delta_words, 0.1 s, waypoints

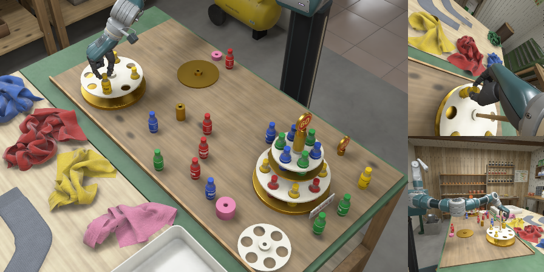R -328 1046 1230, 0 100 0, -89 0 -46, 5, tips 15 32 125, 15 60 126, 7 44 65, -10 42 58, -21 41 53. Base. Camera 1193, 0 74 67, 100 0 0

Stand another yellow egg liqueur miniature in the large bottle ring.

R down 5 tipnear 1 close 5t501508498i502493498m500500500r501499501l500500500 B500500500
